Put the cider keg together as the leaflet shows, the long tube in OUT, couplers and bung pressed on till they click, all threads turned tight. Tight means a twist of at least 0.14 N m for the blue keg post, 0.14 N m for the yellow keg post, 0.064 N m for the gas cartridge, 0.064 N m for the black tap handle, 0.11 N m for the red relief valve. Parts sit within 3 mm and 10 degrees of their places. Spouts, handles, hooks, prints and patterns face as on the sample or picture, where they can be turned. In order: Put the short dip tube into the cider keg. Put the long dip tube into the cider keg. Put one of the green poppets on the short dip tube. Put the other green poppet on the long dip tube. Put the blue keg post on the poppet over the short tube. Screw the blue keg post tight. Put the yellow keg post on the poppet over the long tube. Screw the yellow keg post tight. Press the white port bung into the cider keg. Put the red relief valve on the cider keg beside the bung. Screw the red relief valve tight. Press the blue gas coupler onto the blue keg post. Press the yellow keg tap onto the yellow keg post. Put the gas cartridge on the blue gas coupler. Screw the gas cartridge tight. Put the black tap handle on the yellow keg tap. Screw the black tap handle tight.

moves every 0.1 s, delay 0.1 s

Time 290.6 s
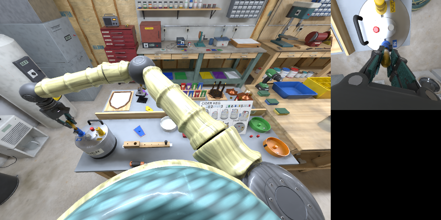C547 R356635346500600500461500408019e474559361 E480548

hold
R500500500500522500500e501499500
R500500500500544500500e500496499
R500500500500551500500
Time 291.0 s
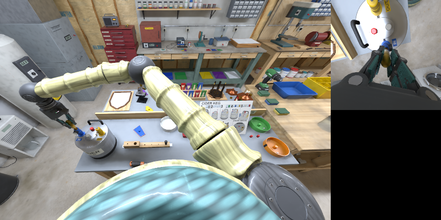C547 R356635346500600500434500425018e474558361 E480548

R500500500500551500500e500492498
R500500500500552500500e499494498
R501500500500552501500
R501500500500551501500e499490498
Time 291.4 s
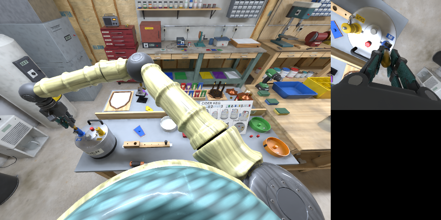C547 R356635346500600500401500485018e474555360 E480548

R500500500500551500500e500494498
R500500500500551500500
R501500500500552500500e498489496
R501500500500552500500
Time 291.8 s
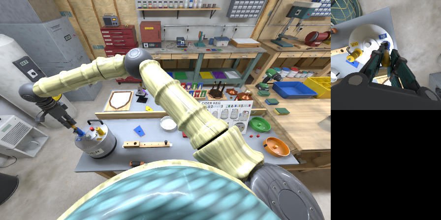C547 R356635346500600500420500559018e473551359 E480548

R501500500500551500500e498489496
R501500500500551500500
R501500500500551500500e497487494
R501500499500552500500e497488494
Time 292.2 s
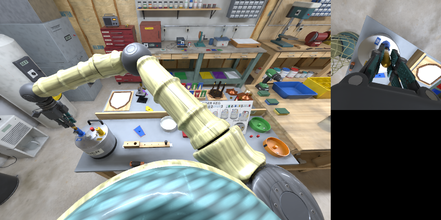C547 R356635346500600500485500599018e472546357 E480548

R501500499500551500500e497486493
R501500499500552500500e495486492
R501500499500551500500
R500500499500551500500e495486491
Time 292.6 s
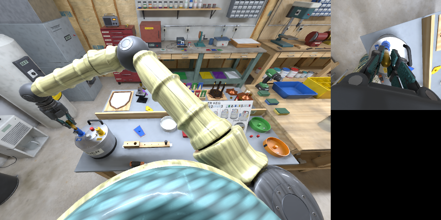C547 R356635346500600500560500580018e471540354 E480548

R500500499500552500500
R501500499500552500500e495484489
R501500499500551500500
R500500499500551500500e494486488
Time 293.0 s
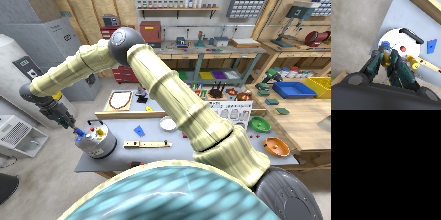C547 R356635346500600500599500513018e469533350 E480548

R500500499500551500500
R500500499500552500500e493484485
R500500499500548500511
R500500499500532500500
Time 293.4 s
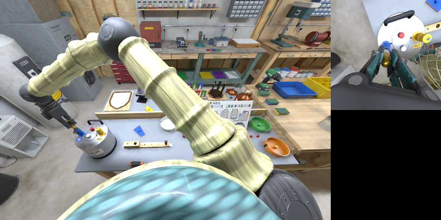C547 R356635346500600500574500433022e465525342 E480548

R500499500
R501499501500483500500e504506507
R501500501500459500500e508514515
R500500501500450500500e508517517
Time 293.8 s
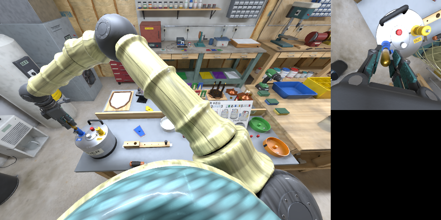C547 R356635346500600500586500448030e466526344 E480548

R500500500501449500500
R500500499501449500500e506516513
R500500499500449499500
R500500500500448500500e506518513
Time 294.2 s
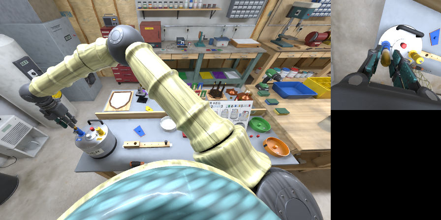C547 R356635346500600500599500514030e468531349 E480548

R500500500500448500500
R500500500501449500500e505515510
R500500499501449500500
R500500499500448499500e502515507
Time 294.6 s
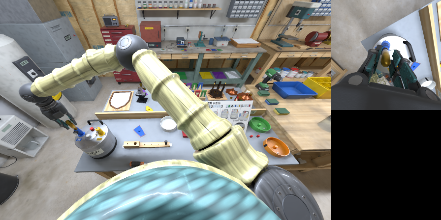C547 R356635346500600500559500580030e470539353 E480548

R500500500500449499500e502516507
R500500501500449500500
R500500500500449500500e504512506
R501500499501448500500e503513506
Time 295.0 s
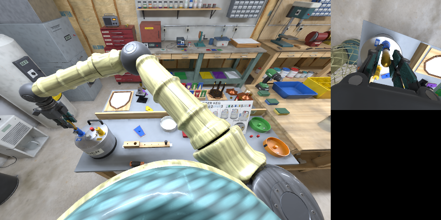C547 R356635346500600500475500597030e472546357 E480548

R500500499501448500500e502512505
R500500500500448500500e502512505
R500500500500449499500
R500501500501449500500e500510503
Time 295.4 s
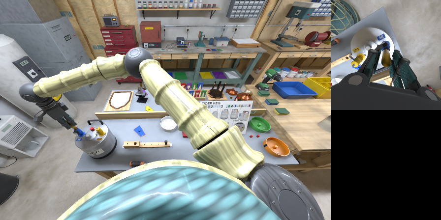C547 R356635346500600500419500558030e473550359 E480548

R500499500501449500500e502512504
R501500500500449499500
R500500500500449500500e501510503
R500499499500448500500
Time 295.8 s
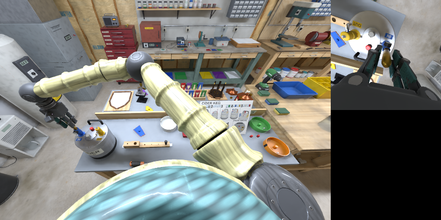C548 R356635346500600500401500484030e474554360 E480548

R500500500500448500500e500508502
R500500500500449500500e502510503
R500501500501452500485
R500500500501467500500e501504501
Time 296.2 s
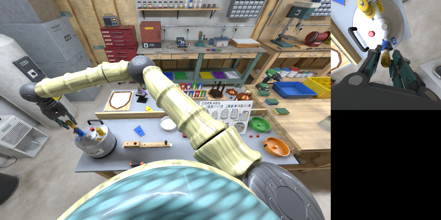C547 R356635346500600500441500419030e474558361 E480548

R500500499500485499500
R500500500500495499500
R500500500500499500500
R501500500500500500496
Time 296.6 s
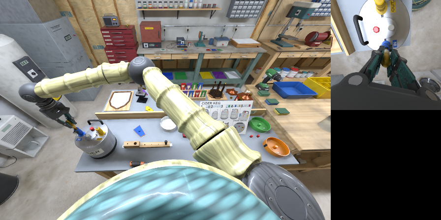C547 R356635346500600500461500408018e474559361 E480548

hold
hold
hold
R500500500500522500500
R500500500500544500500
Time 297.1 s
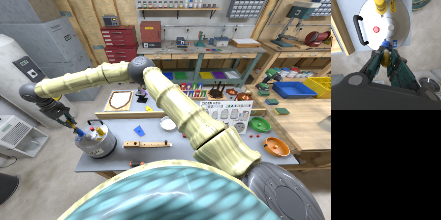C547 R356635346500600500449500414018e474558361 E480548

R500500499500551500500
R500500500500551501500e498488497
R501500500500551501500
R501500500500551500500e499490497
